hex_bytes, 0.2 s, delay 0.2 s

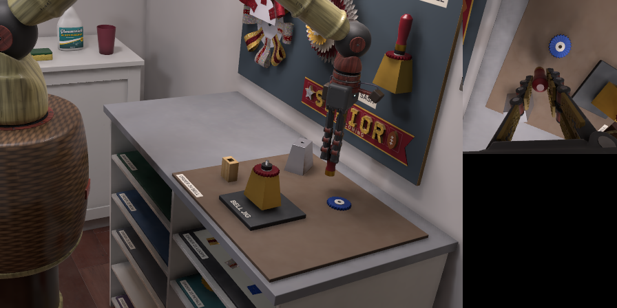R 304 596 1322, 0 100 0, -50 0 -87, 25. Base. Camera 714, 4 43 90, 100 -9 0

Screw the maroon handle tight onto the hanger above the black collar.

7209C36E77F67F776BFFF800800800
